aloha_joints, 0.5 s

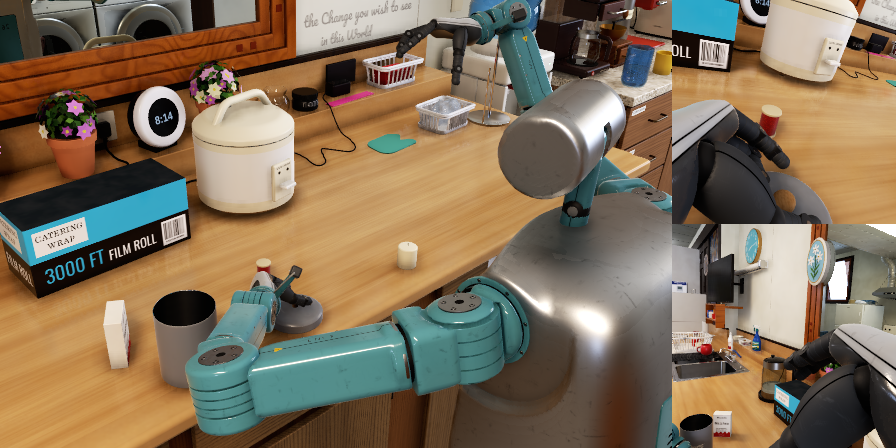R joints 95 31 -17 69 -75 92 -165, 518 -180 459, -21 75 -62, 71 56 43, 96, tips 15 -12 123, 21 106 124, 4 106 125. L joints 83 61 -96 107 78 -11 67, 538 142 56, -1 -83 -56, -100 1 0, 32, tips 15 -14 125, 15 -79 125, 7 -44 74. Torso joints 283. Camera -321 828 827, 64 -59 -49, -67 -74 2
[1.451, 1.067, -1.667, 1.867, 1.357, -0.188, 1.173, 0.34, 0.015, -0.014, 0.125, 0.015, -0.079, 0.125, 0.007, -0.044, 0.074, 1.666, 0.539, -0.298, 1.203, -1.318, 1.606, -2.881, 1.00, 0.015, -0.012, 0.123, 0.021, 0.106, 0.124, 0.004, 0.106, 0.125, 0.283]

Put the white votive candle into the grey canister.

[1.580, 0.798, -1.630, 1.863, 1.134, -0.524, 1.331, 0.33, 0.016, -0.014, 0.125, 0.015, -0.079, 0.125, 0.007, -0.044, 0.073, 1.664, 0.539, -0.298, 1.204, -1.317, 1.605, -2.881, 1.00, 0.015, -0.012, 0.123, 0.021, 0.106, 0.124, 0.004, 0.106, 0.125, 0.284]
